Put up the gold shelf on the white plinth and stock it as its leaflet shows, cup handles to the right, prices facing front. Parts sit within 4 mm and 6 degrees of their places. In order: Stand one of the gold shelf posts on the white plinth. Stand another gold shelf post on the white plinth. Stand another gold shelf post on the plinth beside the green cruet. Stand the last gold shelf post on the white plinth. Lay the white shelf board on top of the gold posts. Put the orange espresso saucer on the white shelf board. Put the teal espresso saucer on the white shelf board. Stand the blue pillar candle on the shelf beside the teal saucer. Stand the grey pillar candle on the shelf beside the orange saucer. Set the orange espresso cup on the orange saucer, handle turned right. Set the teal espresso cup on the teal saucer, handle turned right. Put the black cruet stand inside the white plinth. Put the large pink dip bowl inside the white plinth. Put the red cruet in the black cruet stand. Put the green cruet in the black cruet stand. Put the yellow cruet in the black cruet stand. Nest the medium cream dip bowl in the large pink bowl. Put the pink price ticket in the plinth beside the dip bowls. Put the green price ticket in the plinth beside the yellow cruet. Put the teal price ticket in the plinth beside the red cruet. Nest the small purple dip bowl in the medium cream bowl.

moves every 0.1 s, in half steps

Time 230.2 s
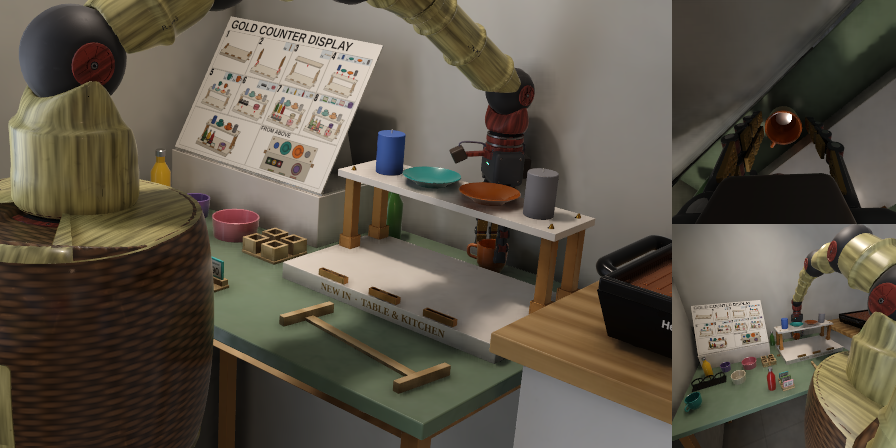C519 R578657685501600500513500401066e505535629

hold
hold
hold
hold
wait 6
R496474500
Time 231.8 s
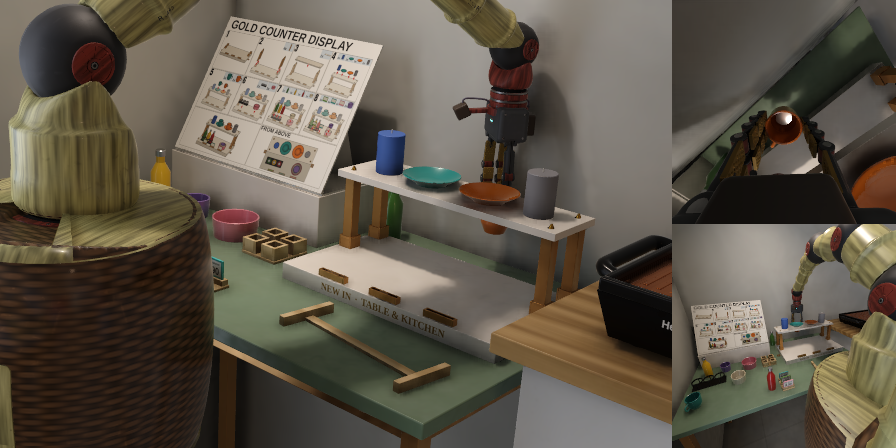C519 R578635684501600500515500401053e502522626

R494374490499474502500
R492384482499456502500
R490404473500440500500
R489422471500430500500
R488442470499426502500
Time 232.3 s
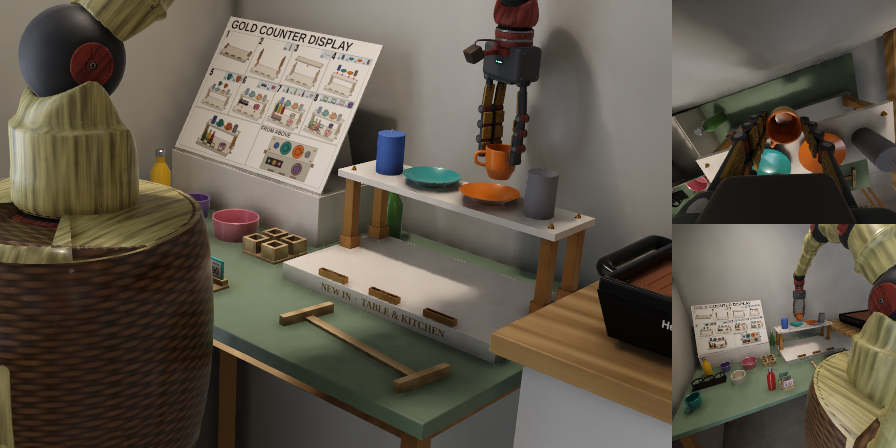C519 R576610679501600500559500419053e497505620

R488456470499424502500
R488468470500426500500
R488472470500426500500
R488476470500426500500
R488480470500424500500
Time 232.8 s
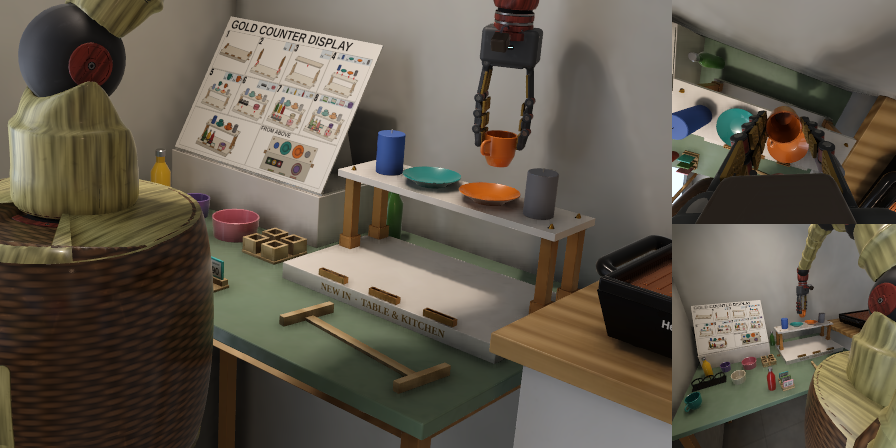C519 R574604671500600501596500472053e493497615

R488486470498424499500
R488488470498426499500
R488488470500426500500
R488488470500426500500
R489488468499426502500
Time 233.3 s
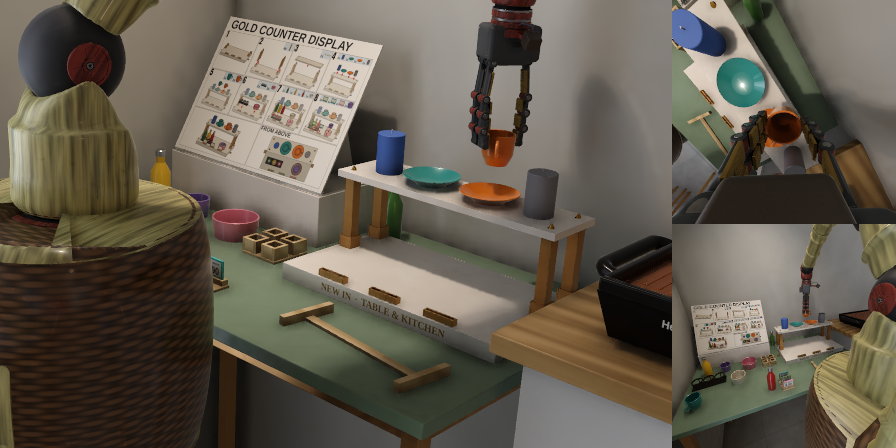C519 R572602664500600500593499538053e491491610

R488488470499426502500
R488488470500426500500
R486490469500426500500
R486490469500426500500
R488492470500428500500
